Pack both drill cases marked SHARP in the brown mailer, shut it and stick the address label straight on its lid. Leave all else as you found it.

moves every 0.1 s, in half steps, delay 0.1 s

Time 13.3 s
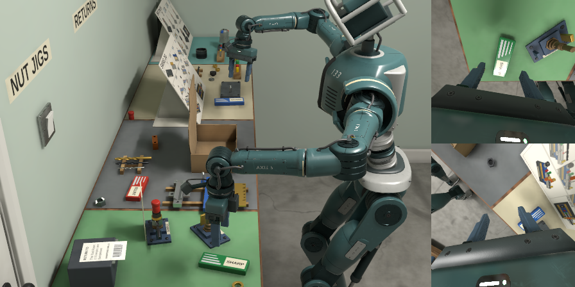C528 R516701765487599493416493554063e595650789 L499720535500600501528500596075e573660528

R487524552498538502500
R486524555496538501500
R486526555496538501500
R487526552498538500500
R489524552498536500500
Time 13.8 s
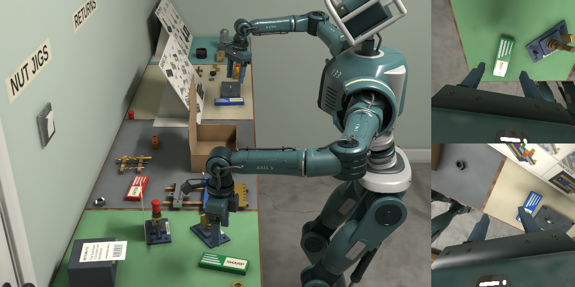C528 R512708779484599494440495580063e595653789 L498720535500600501528500596075e573660528

R487524552498536500500e492498497
R487526552498536500500
R486524555498538500500 L500500498
R488524554498538500500
R487524552498536500500
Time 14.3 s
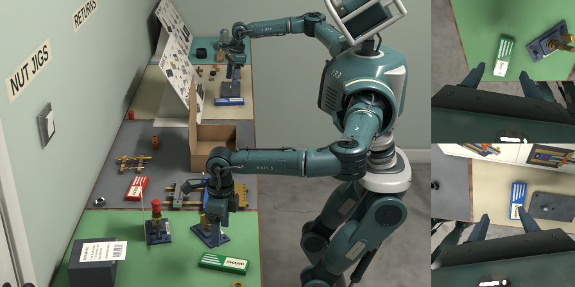C528 R509714794483599497472498596063e592654788 L498720535500600501528500596075e573661528

R489524550498534502500
R491518538498526502500
R495510523498516500500
R495504511500508500500
R499502506500504500500
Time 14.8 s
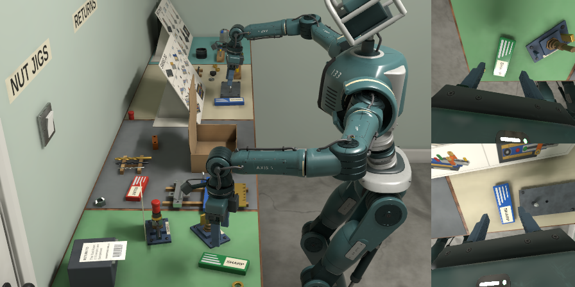C528 R506719804482598499496500600063e588656787 L499720535500600500528500596075e573661528

R501502504
hold
hold
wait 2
R500516500 L502516502500500500497
R502534500 L504536501
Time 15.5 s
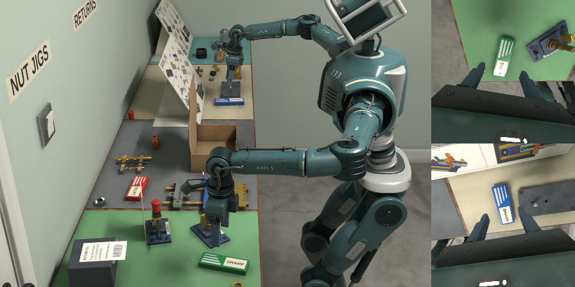C528 R506719805482598499497500600063e588656787 L499720535500600501528500596075e573661528

R502554498 L504556501
R502564498500498500500 L504566501
R500560500 L504564501
R500552500 L504556499500502500500
R500544498e489508495 L502546500
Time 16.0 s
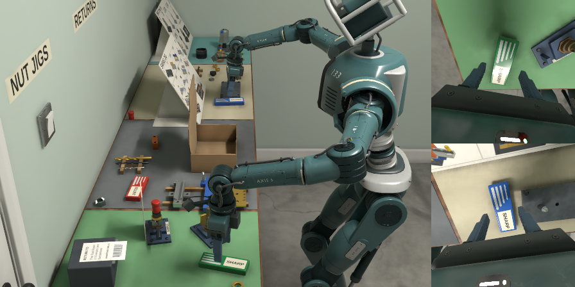C528 R507733805483598499496500600063e586660787 L500734536500600501528500596072e573663528

R500536500 L500536500
R500524500 L500526500
R502518500500500500476 L500520500500500500467
R500512500 L500512500
R500508500 L500508500
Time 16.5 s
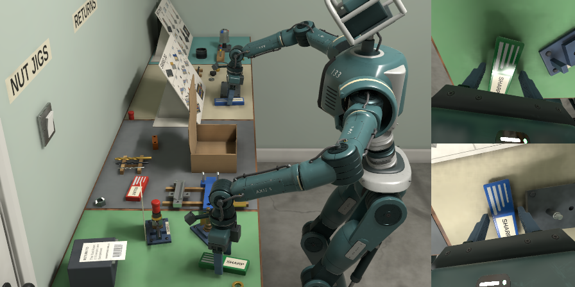C528 R507742804482598499496500600058e584662786 L500744536500600501528499596069e571664529

R500504500 L500504500
hold
hold
R500480500 L500476502
R500454498 L500448502
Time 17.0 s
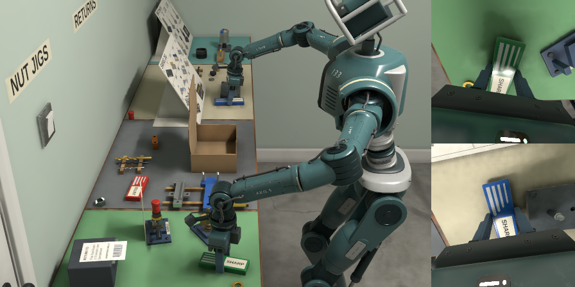C528 R507743805482598499496500600047e584663786 L500745535500600500528500596047e570664529

R500428488500494500500 L499420510
R502422473500486500500 L497404521
R500434458500476500500 L495404537
R499450448500468500500 L494410555
R500458441500464500500 L492422572500504500500
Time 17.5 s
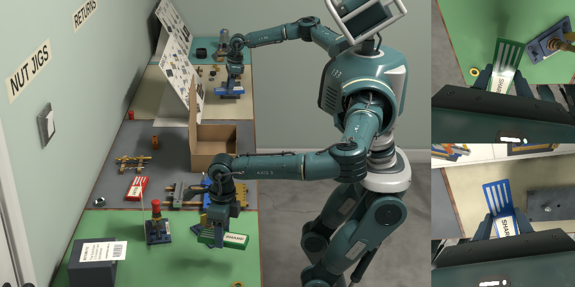C528 R507726799482598498486500599047e589658788 L500724540500600500528500596047e573662528

R501458439500464500500 L492436584500508500500e475480512
R501460437498464498500 L494460596500516500500e464474517
R501462439498464498500 L493478602500524500500e460480520
R500474456500464500500e495486497 L493492606502528500500e453486525
R500486472500464500500 L493496606502528500500
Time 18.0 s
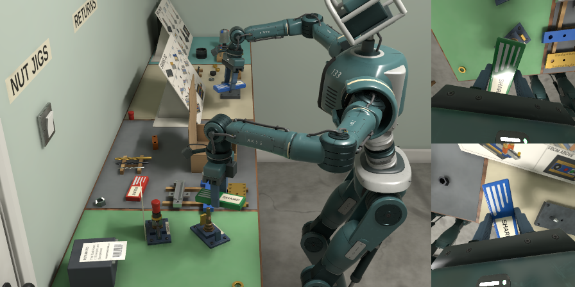C528 R507716783485598492453500589047e590655788 L498710563500600500539501592047e566656531

R501492482498464500500 L493496606500526500500
R502494484498464500500 L493498608500526500500
R500494484500464500500 L493498606500526500500
R500494484500464500500 L493496606502526500500e443484551
R501494482500464498500 L493498606502528500500e444482557
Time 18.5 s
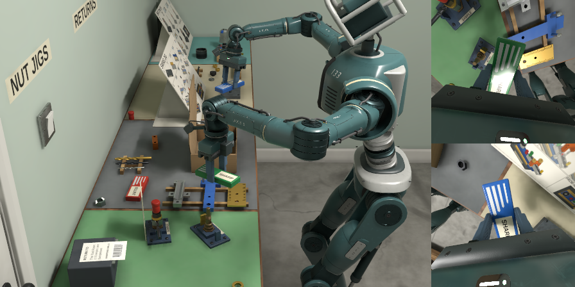C528 R507713777488598487426500567047e588653787 L496709593500600500561500579047e551653541

R503494477500464500500 L493498606500528500500e446486560
R502494459500464500500 L495498606500526500500e447490566
R501492439500464500500 L497500606500526500500e449496570
R500490429500464500500 L497504606500528502500e454496573
R500492431500464500500 L497508606502530502500e457500579
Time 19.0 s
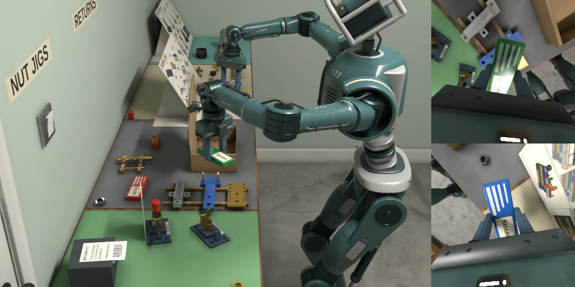C528 R508711767493598484408500538047e585652786 L494709622500600500579500561047e536650559

R500492431498464500500 L501512605502532500500e461502582
R500492433498466498500 L503514605500532500500
R500494447500474498500 L503516605500534502500
R501498465500482500500 L503518603500534502500
R502498484 L503516605500532500500e483510593
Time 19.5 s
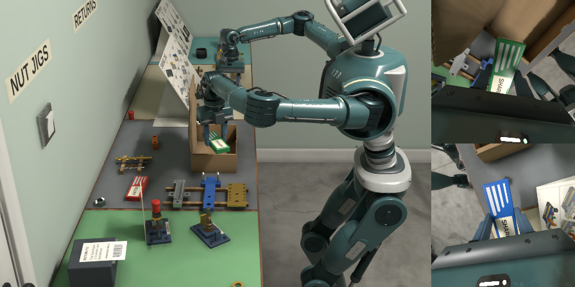C528 R508709749499599483400500508047e579651783 L494712650500600500594500534047e525651582

L503516605500532500500e490512596
R500500500500500500500 L503516605502532500500e496512600
L504516598502532500500
L502512572500524502500
L500506544500514502500
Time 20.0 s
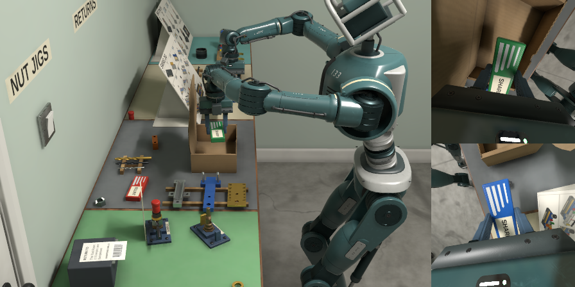C528 R508710747499599483400500504047e578651782 L495717679501600500600499504047e523655609

R500498500 L499502522
L499502510500504500500
hold
hold
hold
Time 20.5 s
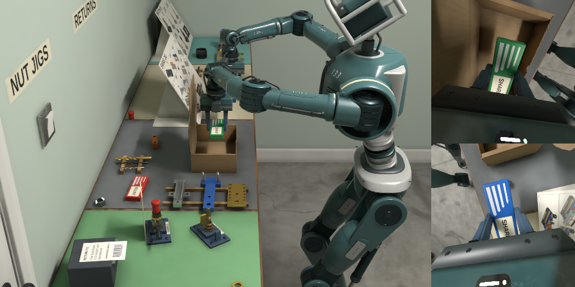C528 R508709747499598483400500504047e578651782 L495719686500600500600500496047e524657617

hold
hold
hold
L502498498
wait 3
L498518500
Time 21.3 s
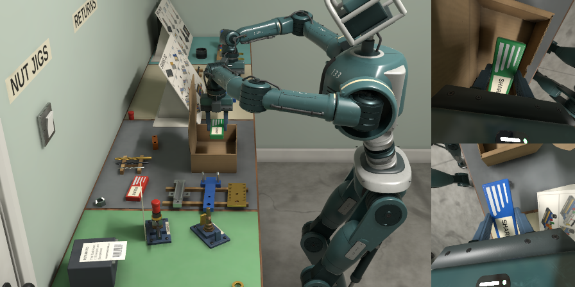C528 R508709747499599483400500504047e578651782 L495718685500600500600500496047e524657616

L498538502
L498558502
L496568503
L496566503
L498556502e503526508
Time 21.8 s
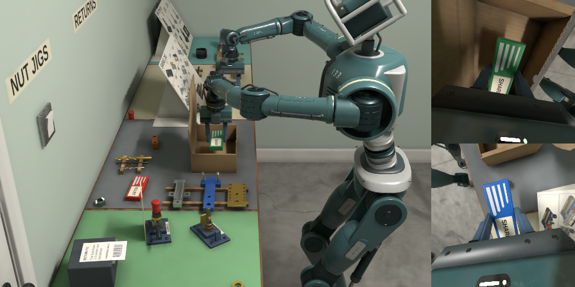C528 R508709747499599483400500504047e578651782 L494732686500600500600500497047e524664617

L500546500e503518506
L500538500e503516506
L500528500
L500518500500500500519
L500508500
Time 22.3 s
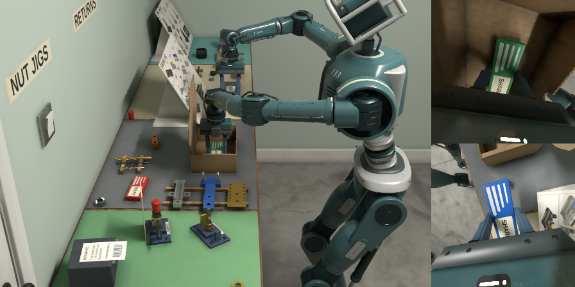C528 R508709747499599483400500504047e578650782 L494743686500600500600500496048e525669619

L502504500
hold
hold
hold
L500474500
R499498496 L500448498500500500466
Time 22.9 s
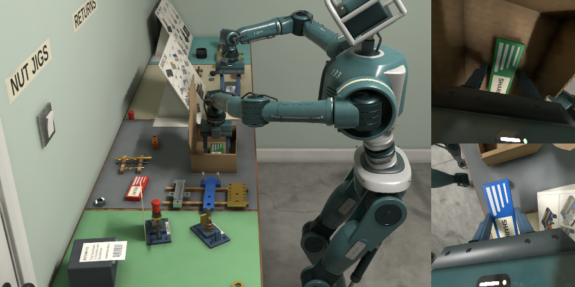C528 R508709747499599483400500504047e578650782 L495744686500600500600500496066e525670620

R497500478 L501422490502500502500
R493504454 L505410479504500499500
R488508429e467490479 L509408462508500499500e493446436
R485510411e455488470 L513412448512500498500e496448416
R484510405e450492465 L514416441512500498500e501456411
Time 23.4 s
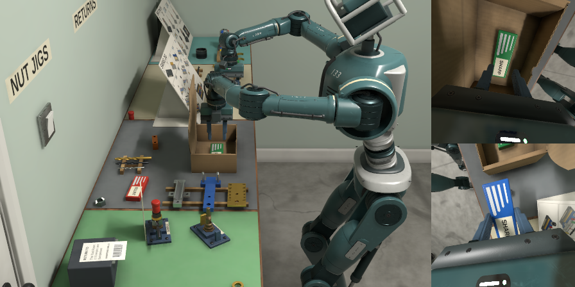C528 R506711738499598483400500504047e574649779 L496723681500600503600500496036e523659610

R484512405e450496461 L513416439512500498500
R484510405e449494455 L510418440512500498500
R484510405e448496451 L501420437514500500500
R484510405e450500449 L484428434520500499500
R484510405e452500444 L468436434526500498500
